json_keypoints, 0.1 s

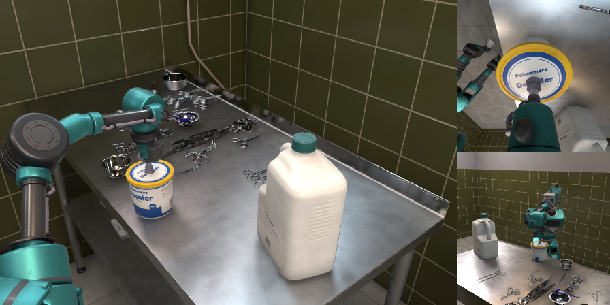R 573 -182 104, 1 0 -100, 85 -53 1, 0. Camera -261 -491 672, 86 12 -50, 13 -99 0
{"arm": {"points": [572.5, -182.1, 223.9, 564.9, -176.6, 103.9, 581.9, -187.3, 104.0]}}

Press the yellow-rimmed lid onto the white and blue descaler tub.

{"arm": {"points": [575.5, -183.1, 208.9, 567.0, -177.5, 88.9, 583.9, -188.1, 88.9]}}
